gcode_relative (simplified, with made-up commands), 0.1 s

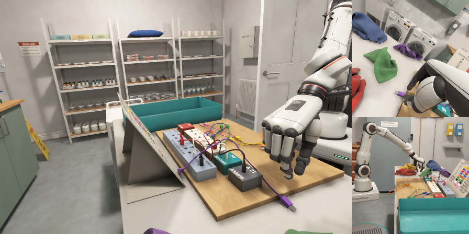R 655 122 98, 7 7 -99, 98 -19 5, 5, tips 22 47 176, 23 86 178, 9 62 105, -14 57 94, -31 55 84. Base. Camera 1134 312 388, -53 -80 -29, -82 57 -6

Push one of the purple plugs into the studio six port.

G91 G1 X-0.5 Y0.2 Z-9.2 A0.3 B-0.3 C-0.5 S5.2
